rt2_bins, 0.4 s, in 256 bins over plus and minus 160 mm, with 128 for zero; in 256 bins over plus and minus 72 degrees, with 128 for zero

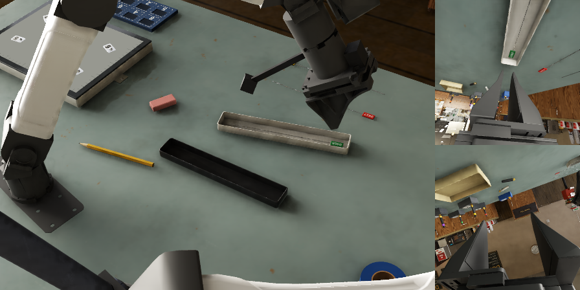R 288 -338 133, 81 28 -51, -22 96 17, 75. L 445 8 58, 20 -46 -86, 91 42 -2, 15. Camera -125 -363 675, 47 53 -70, 71 -70 -6

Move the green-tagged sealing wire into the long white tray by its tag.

0 128 128 128 128 128 128 0 104 148 163 127 126 128 0
